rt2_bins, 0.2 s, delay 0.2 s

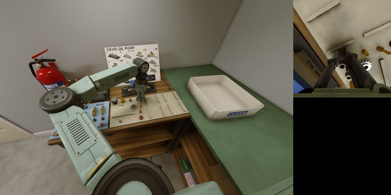R 705 -127 26, 0 0 -100, -87 49 0, 15. Camera 234 -23 512, 68 -20 -70, -28 -96 0

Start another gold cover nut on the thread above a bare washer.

0 128 128 128 128 128 128 241
